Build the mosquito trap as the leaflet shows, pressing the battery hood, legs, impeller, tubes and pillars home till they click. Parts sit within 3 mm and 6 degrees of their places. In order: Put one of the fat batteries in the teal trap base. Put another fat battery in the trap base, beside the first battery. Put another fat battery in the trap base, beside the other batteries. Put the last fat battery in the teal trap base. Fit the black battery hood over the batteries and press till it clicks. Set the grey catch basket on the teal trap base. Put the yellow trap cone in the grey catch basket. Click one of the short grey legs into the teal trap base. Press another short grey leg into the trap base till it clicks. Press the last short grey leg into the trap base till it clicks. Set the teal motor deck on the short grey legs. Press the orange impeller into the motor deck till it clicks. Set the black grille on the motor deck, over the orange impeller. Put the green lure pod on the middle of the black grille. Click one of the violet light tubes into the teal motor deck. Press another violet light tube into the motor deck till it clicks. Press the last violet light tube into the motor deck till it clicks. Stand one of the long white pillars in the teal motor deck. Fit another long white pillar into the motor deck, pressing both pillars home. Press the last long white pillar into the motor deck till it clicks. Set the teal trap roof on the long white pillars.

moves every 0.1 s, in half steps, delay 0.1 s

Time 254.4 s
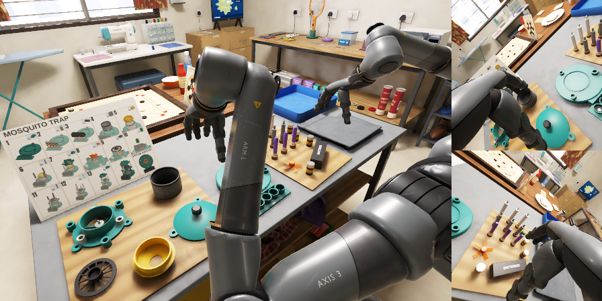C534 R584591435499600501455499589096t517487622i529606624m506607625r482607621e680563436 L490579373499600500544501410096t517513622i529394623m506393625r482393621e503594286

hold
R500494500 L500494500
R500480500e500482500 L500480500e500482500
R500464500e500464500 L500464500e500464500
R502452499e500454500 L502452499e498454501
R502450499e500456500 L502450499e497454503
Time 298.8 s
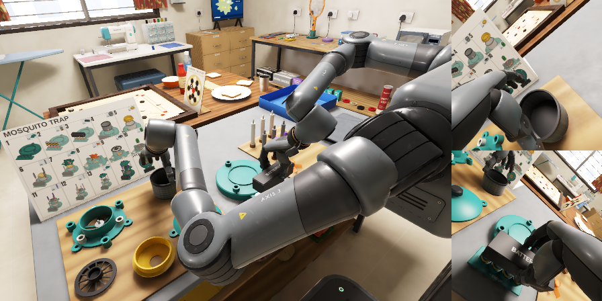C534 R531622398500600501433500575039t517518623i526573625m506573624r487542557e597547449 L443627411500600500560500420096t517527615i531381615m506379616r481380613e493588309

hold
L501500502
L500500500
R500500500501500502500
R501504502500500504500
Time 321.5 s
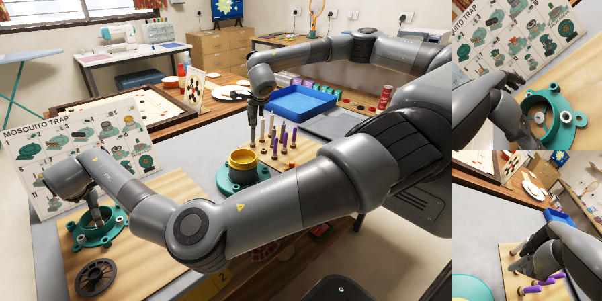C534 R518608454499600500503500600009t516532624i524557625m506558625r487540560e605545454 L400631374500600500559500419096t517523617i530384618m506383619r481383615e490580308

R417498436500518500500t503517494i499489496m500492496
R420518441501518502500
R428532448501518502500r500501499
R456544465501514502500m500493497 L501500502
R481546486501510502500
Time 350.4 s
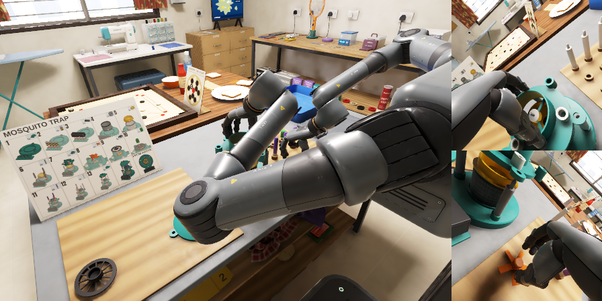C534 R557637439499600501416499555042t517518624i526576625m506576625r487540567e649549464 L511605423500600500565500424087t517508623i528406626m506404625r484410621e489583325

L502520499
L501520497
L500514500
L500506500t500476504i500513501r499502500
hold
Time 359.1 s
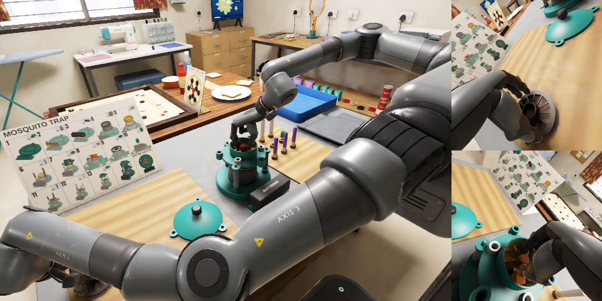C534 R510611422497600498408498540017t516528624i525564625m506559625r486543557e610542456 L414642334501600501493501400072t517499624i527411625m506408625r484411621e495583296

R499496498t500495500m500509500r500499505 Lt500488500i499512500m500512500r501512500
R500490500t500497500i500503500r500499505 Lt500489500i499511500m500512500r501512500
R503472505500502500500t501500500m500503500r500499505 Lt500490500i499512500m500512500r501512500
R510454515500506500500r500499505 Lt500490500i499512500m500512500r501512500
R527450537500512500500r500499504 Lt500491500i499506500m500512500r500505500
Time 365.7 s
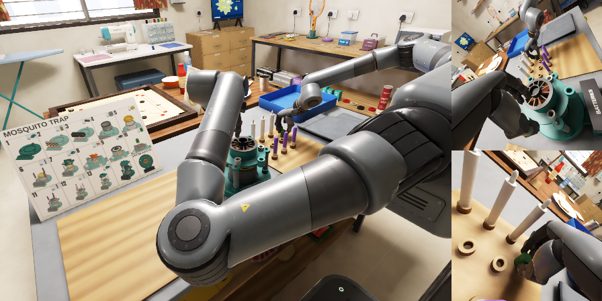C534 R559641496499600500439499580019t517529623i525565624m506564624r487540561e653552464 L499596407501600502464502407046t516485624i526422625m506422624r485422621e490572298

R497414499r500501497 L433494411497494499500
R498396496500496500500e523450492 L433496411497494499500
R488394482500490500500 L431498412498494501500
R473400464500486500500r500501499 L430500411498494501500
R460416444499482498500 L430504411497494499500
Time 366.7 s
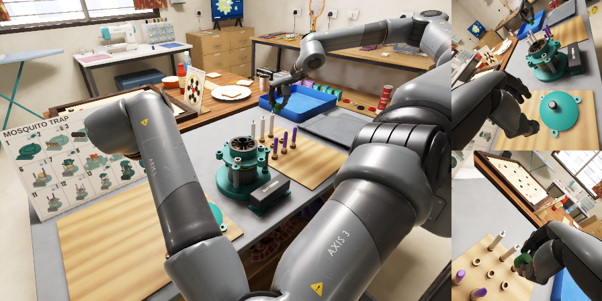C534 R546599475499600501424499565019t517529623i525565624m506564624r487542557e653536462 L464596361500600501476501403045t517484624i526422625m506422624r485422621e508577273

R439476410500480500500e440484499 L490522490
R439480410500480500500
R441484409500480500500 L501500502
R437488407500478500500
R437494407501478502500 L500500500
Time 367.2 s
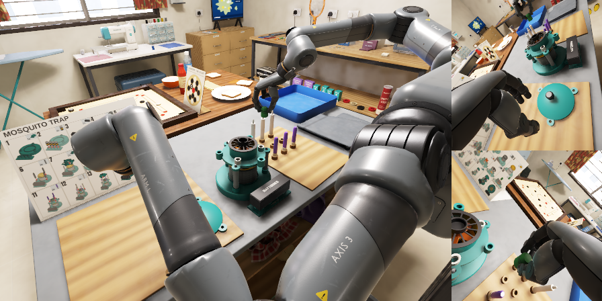C534 R529593451500600501413499549019t517529623i525565624m506564624r487542557e636533462 L461600358500600500477500403045t517484624i526422625m506422624r485422621e509578272

R438498409501478502500
R439504410501476502500
R445510416500476500500
R462518439500480500500
R479524466499486503500
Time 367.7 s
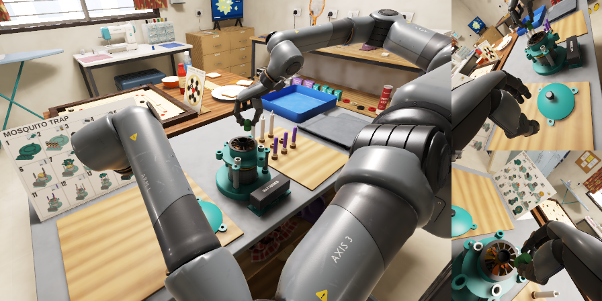C534 R511594424500600502404499527019t517529623i525565624m506564624r487542557e614535457 L461600357500600500477500403045t517484624i526422625m506422624r485422621e509578272

R493518488499492503500
L503498501
L503498501
hold
hold
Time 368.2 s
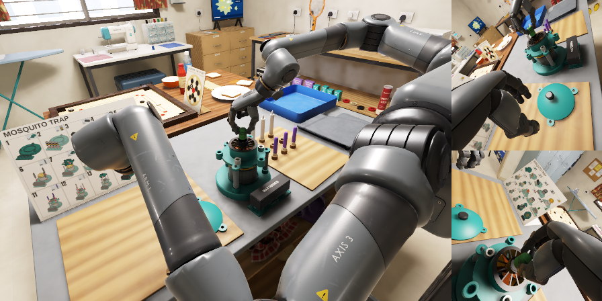C534 R510596421498600502403498523019t517529623i525565624m506564624r487542557e613536457 L461600358500600500477500403045t517484624i526422625m506422624r485422621e509578272

L500500500
L500500500
L500502500
hold
hold
hold
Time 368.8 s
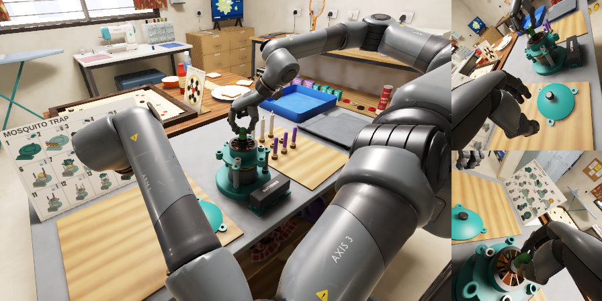C534 R510596421498600502403498523019t517529623i525565624m506564624r487542557e613536457 L461600358500600500477500403045t517484624i526422625m506422624r485422621e509579272

R500508500499500498500
R500514500
R500518500
R502518499
R502518499
R500516500
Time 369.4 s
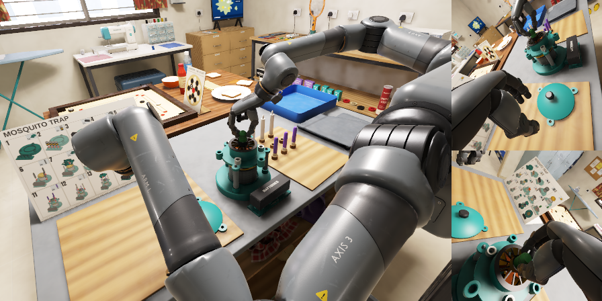C534 R510600421499600501403499523019t517529623i525565624m506564624r487542557e612538457 L461600358500600500477500403045t517484624i526422625m506422624r485422621e509579272

R500510500
hold
hold
R500500500t501508498i500495499m500496499r500501499
Rt500503500i500498500m500499500r500501500
Rt500499500i500501500m500501500r500499500
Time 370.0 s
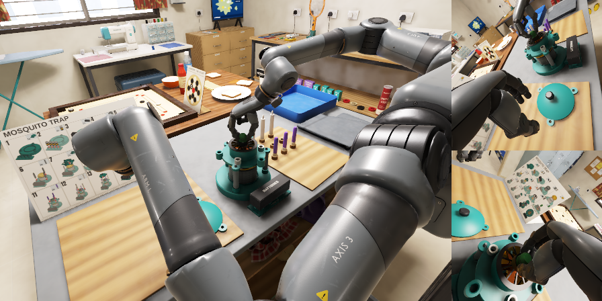C534 R510602421499600501403499523019t517529623i525565624m506564624r486543557e612539457 L461600358500600500477500403045t517484624i526422625m506422624r485422621e509579272

Rt500499500i500501500m500501500r500499501
R501500502t500498500i500502500m500502500
R500498500t500498500i500503500m500503500
R500494500t500494500i501506500m500507500r500500501
R500488500t500494500i501506500m500507500r500499505
R503470501t500495500r500499505
R508452507i500503500m500503500r500499506
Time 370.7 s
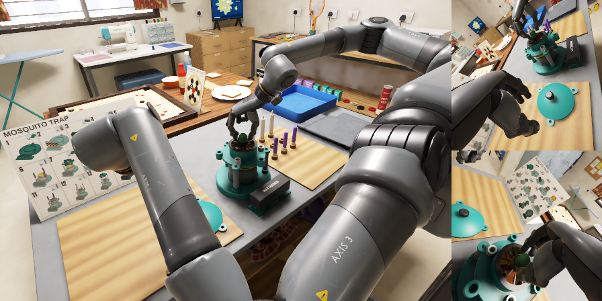C534 R510600421499600501403499523034t517522623i526572625m506572624r487541560e612538457 L461600358500600500477500403045t517484624i526422625m506422624r485422621e509579272

R528450526r500499505
R549460548t500499500
R567484564497500499500r500500502
R574508571 L502498504
R573526570e589508517
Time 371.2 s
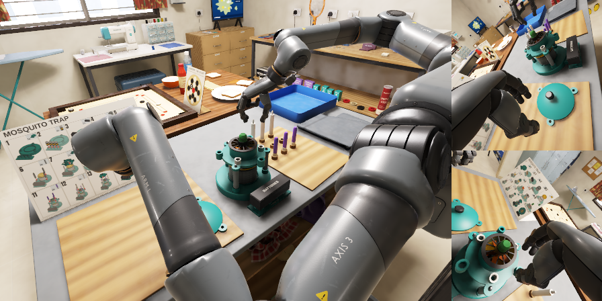C534 R521591432499600501403499523038t517520623i526574625m506574624r487540566e625535461 L461600358500600500477500403045t517484624i526422625m506422624r485422621e509579272

R570538564 L499500498
R565550560
R561560557
R552572549
R539578538 L501500502
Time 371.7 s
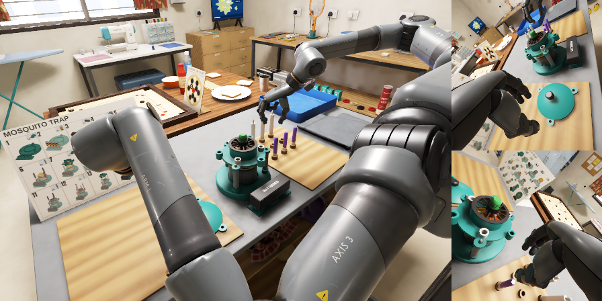C534 R539604449499600501403499523038t517520623i526574625m506574624r487540567e647539464 L461600357500600500477500403045t517484624i526422625m506422624r485422621e509578272

R522572520
R508556507
R501530502
R500510500
hold
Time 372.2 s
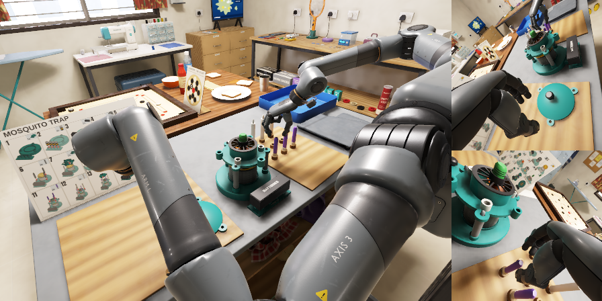C534 R543618453499600501403499523038t517520623i526574625m506574624r487540567e651546464 L461600358500600500477500403045t517484624i526422625m506422624r485422621e509578272

hold
hold
hold
R500516500t500504500i500495500m500495500
R500532500
R500536500i500495500
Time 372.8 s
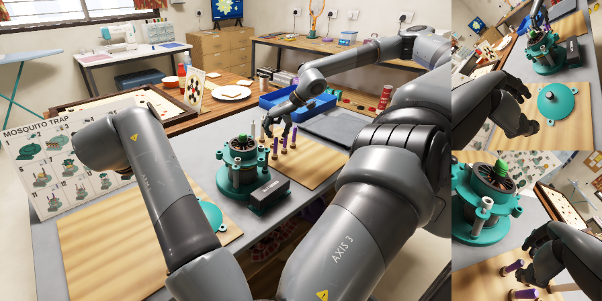C534 R543621453500600501403499523034t517522623i526572625m506572624r487540567e651546464 L461600358500600500477500403045t517484624i526422625m506422624r485422621e509578272

R500530500t500503500i500495500m500495500
R500522500i500495500
R500510500t500503500i500495500m500495500
R500504500i500495500m500495500
Rt500503500i500495500m500495500
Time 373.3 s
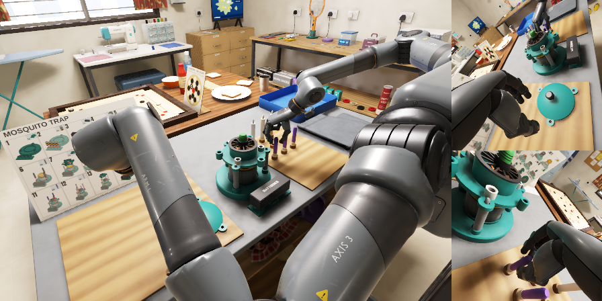C534 R543626453499600501403499523022t517526623i525564625m506565624r487540567e649550464 L461600358500600500477500403045t517484624i526422625m506422624r485422621e509578272

Rt500503500i500495500m500495500
Rt500503500i500495500m500495500
Rt500503500i500495500m500495500
R500496500t500503500i499495500m500495500
R500480500t500504501i499494500m500495500
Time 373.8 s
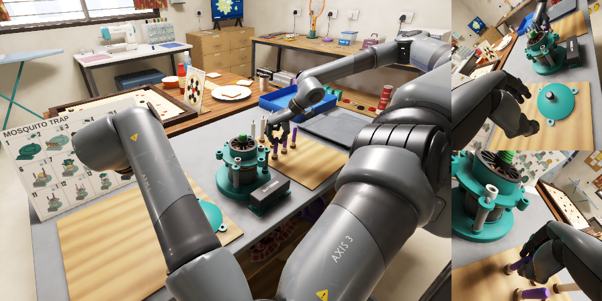C534 R543627453499600501403499523011t517530623i524557625m506557625r487540567e649550464 L461600358500600500477500403045t517484624i526422625m506422624r485422621e509578272

R500462500t500502500i500498499m500499499
R501444497t501509498i500497498m500497498r500500498e510466497
R501428490t502515495i500495497m500495496r500500497
R501414477498498501500t502516494i499494497m500493496
R502406462497496499500t501516495i499491497m500491496r500500497
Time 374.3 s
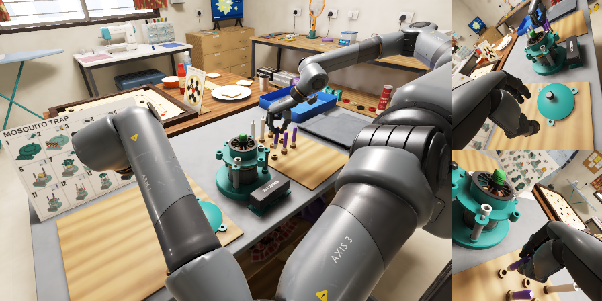C534 R543610451499600500402499522007t517532623i524555624m506556624r487540564e652542463 L461600358500600500477500403045t517484624i526422625m506422624r485422621e509579272

R499408448500496500500t501514496r500500497
R496416434500496500500
R490426423500494500500r500500497
R481436417500494500500
R471446413500494500500
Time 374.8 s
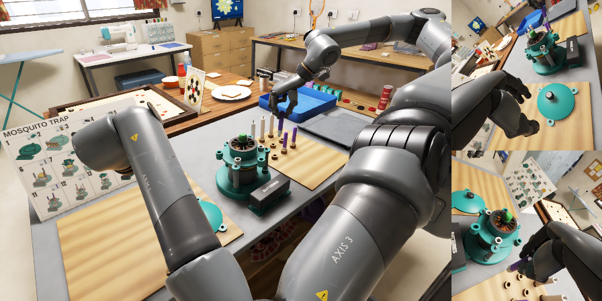C534 R541588433499600501402499518007t517531623i524554624m506555624r487540560e648533462 L461600358500600500477500403045t517484624i526422625m506422624r485422621e509579272

R457456414500494500500t502516495i499493497m500492497r500501498e425470493
R439468419500492500500e410474490
R425480427500492500500e400484484
R415494442498494501500r500501499e399496478
R407506455498494501500
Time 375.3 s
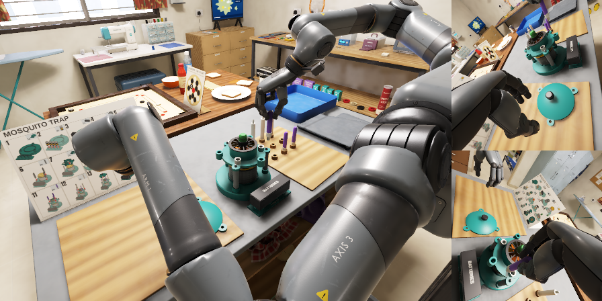C534 R527581413499600501401499512007t517531623i524554624m506555625r487541558e629527460 L461601358500600500477500403045t517484624i526422625m506422624r485422621e509578272

R405520468499492503500
R412534478501492502500
R439544488
R467546498499498503500
R489530504 L503498501
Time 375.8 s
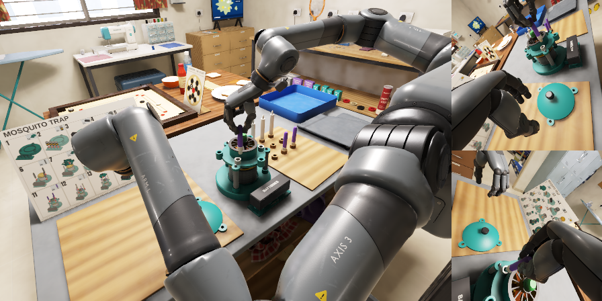C534 R505589406499600500400499506007t517532623i524554624m506556625r487542557e606532452 L461601357500600500477500403045t517484624i526422625m506422624r485422621e509578272

hold
hold
hold
R498504496504500498500 L499500498
R496508497506500499500
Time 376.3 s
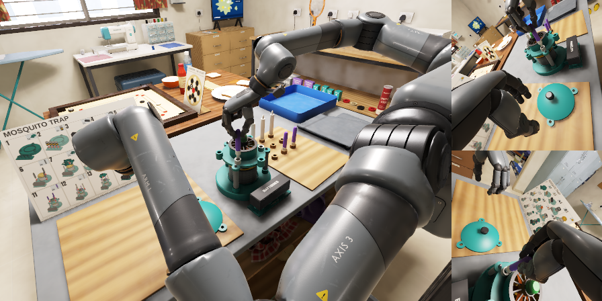C534 R505591407498600500400498506007t517531623i524554624m506555625r487542557e605534452 L461600358500600500477500403045t517484624i526422625m506422624r485422621e509578272

R497514499
R500518500502500499500
R500520500
R500520500
hold
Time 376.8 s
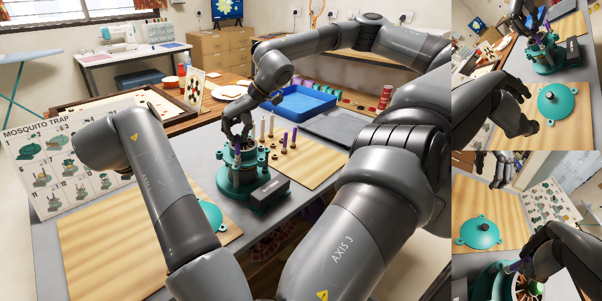C534 R504596406499600503400499506007t517532623i524554624m506555625r487542557e603535451 L461600358500600500477500403045t517484624i526422625m506422624r485422621e509579272

R502504499
hold
hold
R501512502t502519494i499491497m500490495
R500522500t503529488i499486494m500485491
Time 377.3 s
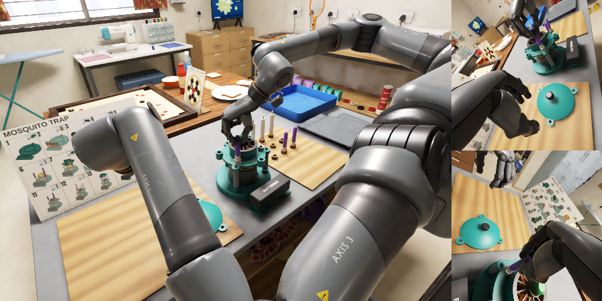C534 R504596406499600503400499506007t517532623i524554624m506555625r487542557e603535451 L461600358500600500477500403045t517484624i526422625m506422624r485422621e509579272

R503530501t504533485i499484493m500483490
R501534502m500484491r500501499
R501536502i499484493
R501538502
L495504503500500500500
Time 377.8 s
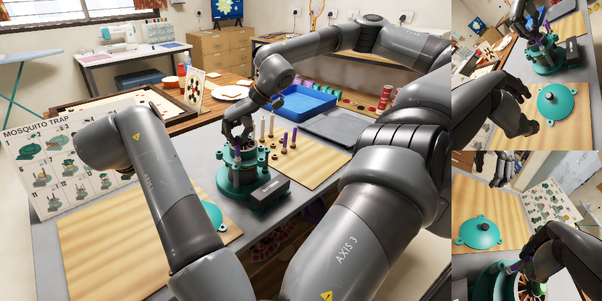C534 R504597406498600503400497506005t517533623i524552624m506555624r486543556e603536451 L462600357500600500477500403045t517484624i526422625m506422624r485422621e509578272

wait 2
R501522502
R501510502
R499502503
R501494502
R501494502
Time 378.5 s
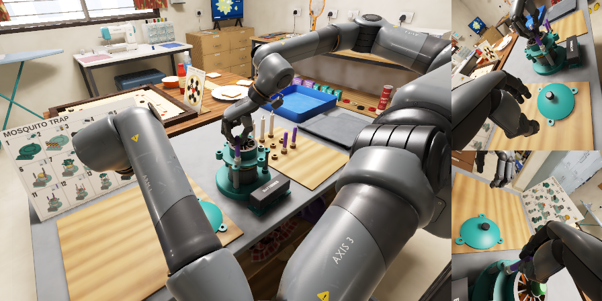C534 R504597406499600503400499506005t517533623i524552624m506555624r486543556e603536451 L461600358500600500477500403045t517484624i526422625m506422624r485422621e509579272

Rt504529487i499486493m500485492
Rt503523492i499489495m500488494
hold
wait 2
R502498499
hold
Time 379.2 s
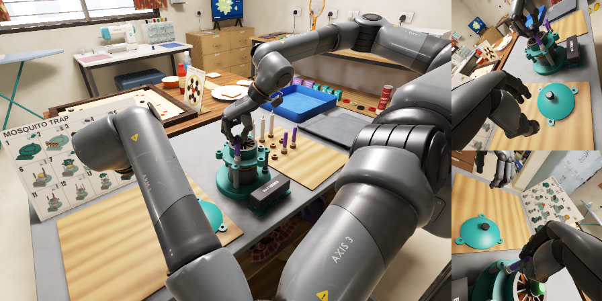C534 R504596406499600503400499506006t517532623i524553624m506556624r486543556e603535451 L461600358500600500477500403045t517484624i526422625m506422624r485422621e509579272

hold
R500498500
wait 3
R502502499t501512496i500495498m500494497
R502504499t500499500i500499500m500499500
Ri500501500m500501500
Rt500499500i500501500m500502500
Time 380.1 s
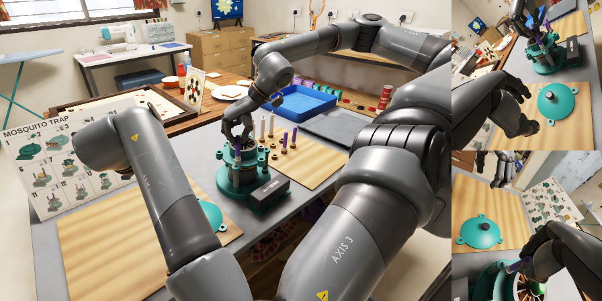C534 R504596406499600503400499506008t517530623i524554625m506556625r486543556e603535452 L461600358500600500477500403045t517484624i526422625m506422624r485422621e509579272

R500500500t500499500i500502500m500502500
R500498500t500498500i500502500m500502500
R500496500t500492500i501513500m500510500r500499504
R500490500t500488500i502518500m500515500r500497506
R500468500t500492500i501515500m500512500r500497507
R504448503t500497500i501507500r500499505
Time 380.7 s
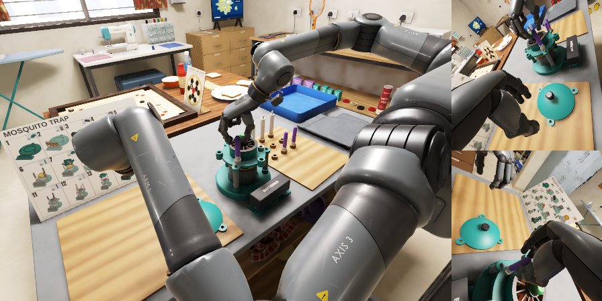C534 R504593406499600503400499506035t517520623i526571625m506571625r487540562e603534451 L461600358500600500477500403045t517484624i526422625m506422624r485422621e509579272

R516444516500506500500r500500504
R530452534500512500500t500501500r500500503
R549468555500516500500
R566484571499516498500
R573500579497516499500
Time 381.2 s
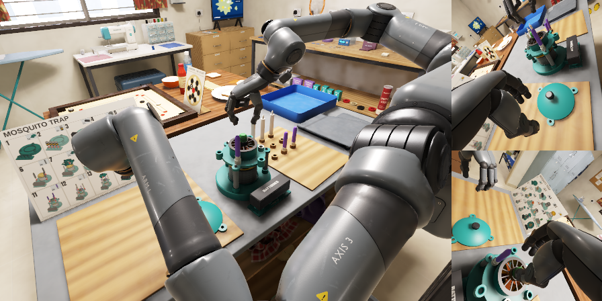C534 R512583415499600503401499515036t517520623i526573625m506573625r487540566e612529454 L461600357500600500477500403045t517484624i526422625m506422624r485422621e509579272

R573508579498516501500
R570514578500516500500
R570518578499514498500e585502513
R570522578499514498500
R569526576499514498500
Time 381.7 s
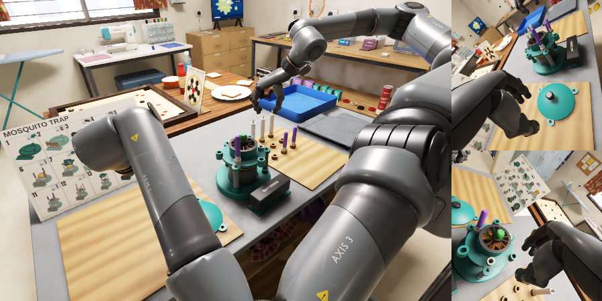C534 R532586437499600502404499529036t517520623i526573625m506573625r487540566e636530461 L461600358500600500477500403045t517484624i526422625m506422624r485422621e509579272

R571530575499514498500
R569534576500514500500
R567538572500514500500
R566542571500514500500
R564548570500514500500
